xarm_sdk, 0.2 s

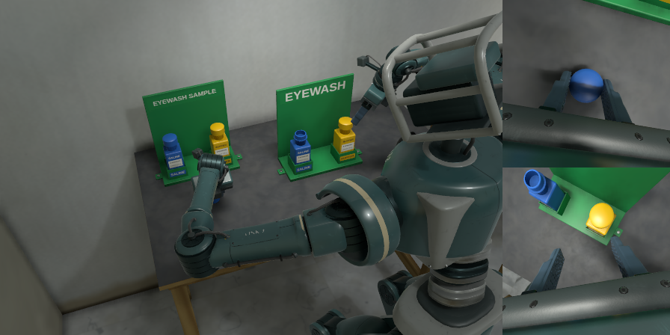R 407 -120 220, 37 20 -91, 46 -89 -1, 68. L 536 322 28, 41 -10 -91, -23 -97 0, 43. Base. Camera -393 670 997, 66 -35 -66, -51 -86 -6
right.set_servo_cartesian([406.6, -119.8, 219.5, -179.6, -24.7, 27.0])
right.set_gripper_position(523)
left.set_servo_cartesian([535.6, 321.7, 28.2, 179.9, -24.7, -13.4])
left.set_gripper_position(331)
base.move(0.0, 0.0, 0.0)

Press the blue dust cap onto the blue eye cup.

right.set_servo_cartesian([406.5, -120.0, 219.5, -179.6, -24.7, 27.0])
left.set_servo_cartesian([528.6, 295.3, 57.0, 179.9, -24.6, -14.5])
left.set_gripper_position(254)
base.move(-0.2, 0.0, 0.0)
